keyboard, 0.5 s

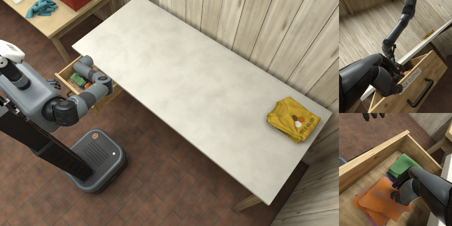R -629 1486 986, 26 93 -24, -80 35 48, 6, tips 17 38 122, 25 61 125, 6 60 125, -13 54 121. L -825 1419 889, 62 75 24, -70 67 -26, 32, tips 17 -22 123, 26 -70 125, 6 -71 125, -15 -71 121. Base. Camera 2230, -4 90 44, 100 4 0

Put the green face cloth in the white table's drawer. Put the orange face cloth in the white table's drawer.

R> a4 f21 w5 i4 j4 x6 index 0 -1 -1
